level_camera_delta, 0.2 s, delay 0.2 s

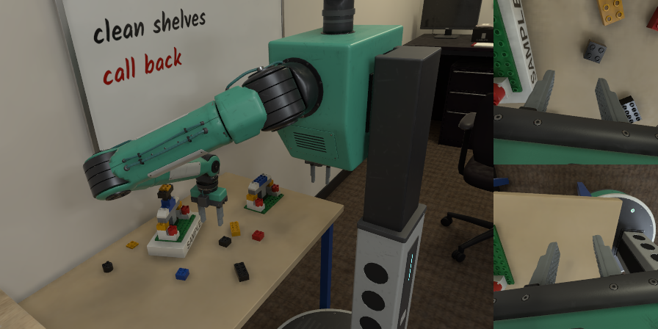R 239 709 1307, 0 100 -2, 92 -1 -39, 44. L -163 711 1074, -1 100 1, 92 1 -40, 54. Base. Camera 817, -3 43 90, 100 6 0

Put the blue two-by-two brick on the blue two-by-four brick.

R500500500 L450515416499492500500 B500500500
